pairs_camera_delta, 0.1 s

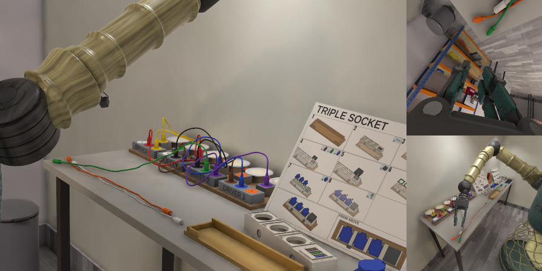R -422 -71 1981, -68 55 49, -33 37 -87, 28. Camera 1422, 4 -97 -24

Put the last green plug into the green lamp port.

position x=-13 y=+44 z=+17 rotation rx=+0.1 ry=+2.1 rz=+8.2 grip=+1
